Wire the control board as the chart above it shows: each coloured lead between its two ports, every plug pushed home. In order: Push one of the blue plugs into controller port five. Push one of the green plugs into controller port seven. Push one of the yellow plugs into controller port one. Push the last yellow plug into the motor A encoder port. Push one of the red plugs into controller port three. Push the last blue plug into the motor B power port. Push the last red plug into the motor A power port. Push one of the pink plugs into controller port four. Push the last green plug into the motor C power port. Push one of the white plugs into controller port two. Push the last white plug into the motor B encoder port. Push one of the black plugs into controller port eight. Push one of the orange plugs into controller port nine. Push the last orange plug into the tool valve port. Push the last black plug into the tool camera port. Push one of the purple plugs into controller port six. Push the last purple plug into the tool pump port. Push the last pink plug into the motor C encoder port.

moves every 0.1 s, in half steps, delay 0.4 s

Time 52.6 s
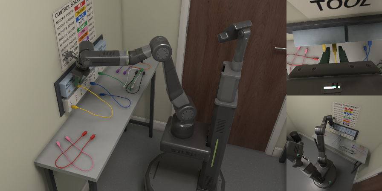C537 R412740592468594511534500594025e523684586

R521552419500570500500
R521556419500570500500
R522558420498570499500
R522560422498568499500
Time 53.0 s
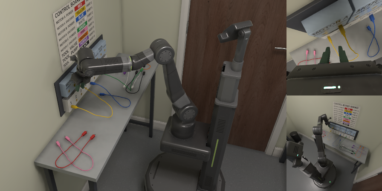C537 R418744575477594525573500568025e521685578

R522560422498568499500
R523562423500570500500
R526566426500570500500
R526570435504566500500
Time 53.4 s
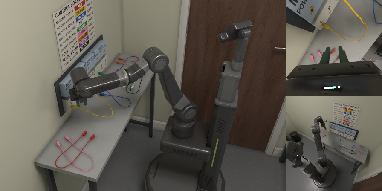C537 R422757557492594533597500523025e513692567

R526576455512556497500
R525576479521540492500
R521564503523520489500
R516542514519506492500
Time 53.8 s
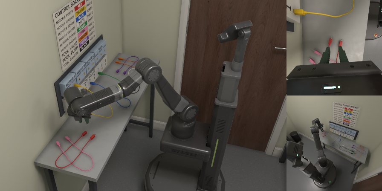C537 R427772541510594534596500472025e505701556

R507518512511500496500
R505502504
hold
hold
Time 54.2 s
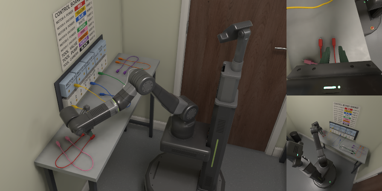C537 R431786539523586545589500454025e498709549

R507520514499502497500
R510540527499504497500
R510544529
R512536521
R510520511
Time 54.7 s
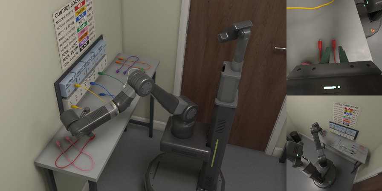C537 R431786540523585546589500454025e498709549

hold
hold
hold
R502498501500500500475
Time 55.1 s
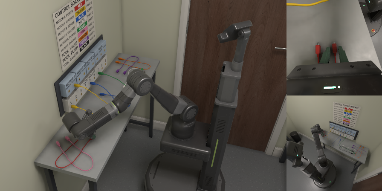C537 R433796545525585546588499453025e497709551

hold
hold
hold
hold
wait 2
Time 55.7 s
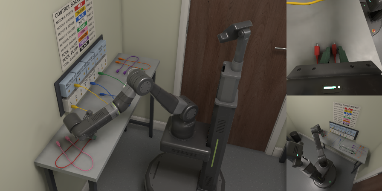C537 R433796545525585546588499453020e497709551

hold
R494470488496500505500
R487438476489498508500
R482408467485488508500
R478392467487474509500
R477392474494454508500
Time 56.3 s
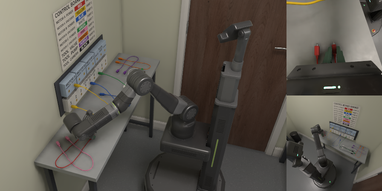C537 R433794544524586545588500453013e497709551

R477400483501440507500
R477400487508434506500
R476396486513432506500
R473392483514432507500
